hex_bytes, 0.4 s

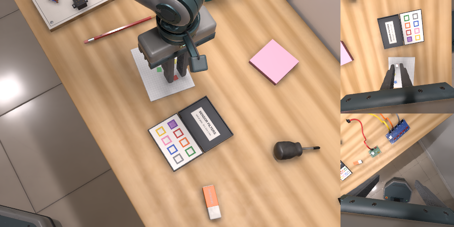R 13 520 -186, 0 100 0, -23 0 -97, 128. L 17 714 341, 0 100 0, -87 0 -49, 19. Camera 1561, 1 94 33, 100 -1 0

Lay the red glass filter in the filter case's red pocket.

8008018008008008010007F87FA88E80B7FC81DDAA
